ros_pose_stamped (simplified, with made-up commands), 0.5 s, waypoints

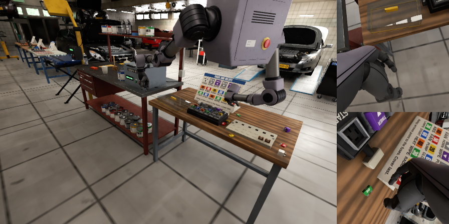R 286 -434 101, -20 -73 -65, 95 1 -30, 19, tips 15 23 124, 23 70 125, 5 44 74, -11 40 66, -27 38 59. L 598 259 217, -46 34 -82, -51 65 56, 24, tips 15 -20 124, 23 -73 125, 5 -44 74, -11 -40 66, -27 -38 59. Base. Camera -549 613 631, 79 -40 -46, -43 -90 4
right_pose: {position: {x: 0.2855, y: -0.4339, z: 0.1014}, orientation: {x: 0.597, y: 0.686, z: -0.375, w: 0.180}}
right_gripper: {position: 0.0191}
right_thumb: {thumb_x: 0.0149, thumb_y: 0.0228, thumb_z: 0.1243}
right_index: {index_x: 0.0225, index_y: 0.0701, index_z: 0.1252}
right_middle: {middle_x: 0.0050, middle_y: 0.0438, middle_z: 0.0743}
right_ring: {ring_x: -0.0113, ring_y: 0.0400, ring_z: 0.0657}
right_little: {little_x: -0.0270, little_y: 0.0376, little_z: 0.0591}
left_pose: {position: {x: 0.5982, y: 0.2594, z: 0.2173}, orientation: {x: 0.334, y: -0.893, z: -0.254, w: 0.165}}
left_gripper: {position: 0.0235}
left_thumb: {thumb_x: 0.0145, thumb_y: -0.0197, thumb_z: 0.1240}
left_index: {index_x: 0.0228, index_y: -0.0727, index_z: 0.1252}
left_middle: {middle_x: 0.0050, middle_y: -0.0437, middle_z: 0.0738}
left_ring: {ring_x: -0.0113, ring_y: -0.0401, ring_z: 0.0663}
left_little: {little_x: -0.0271, little_y: -0.0377, little_z: 0.0595}
base: {forward: 0.0000, left: 0.0000, turn_left: 0.000}

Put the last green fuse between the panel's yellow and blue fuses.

right_pose: {position: {x: 0.2702, y: -0.4774, z: 0.0663}, orientation: {x: 0.671, y: 0.613, z: -0.257, w: 0.330}}
right_gripper: {position: 0.0189}
right_thumb: {thumb_x: 0.0142, thumb_y: 0.0230, thumb_z: 0.1246}
right_index: {index_x: 0.0223, index_y: 0.0708, index_z: 0.1257}
right_middle: {middle_x: 0.0050, middle_y: 0.0438, middle_z: 0.0744}
right_ring: {ring_x: -0.0115, ring_y: 0.0404, ring_z: 0.0653}
right_little: {little_x: -0.0275, little_y: 0.0381, little_z: 0.0586}
left_pose: {position: {x: 0.5982, y: 0.2590, z: 0.2171}, orientation: {x: 0.334, y: -0.893, z: -0.254, w: 0.165}}
left_gripper: {position: 0.0236}
left_thumb: {thumb_x: 0.0144, thumb_y: -0.0195, thumb_z: 0.1240}
left_index: {index_x: 0.0226, index_y: -0.0728, index_z: 0.1252}
left_middle: {middle_x: 0.0050, middle_y: -0.0435, middle_z: 0.0745}
left_ring: {ring_x: -0.0113, ring_y: -0.0399, ring_z: 0.0668}
left_little: {little_x: -0.0270, little_y: -0.0377, little_z: 0.0588}
base: {forward: -0.0001, left: 0.0000, turn_left: 0.000}
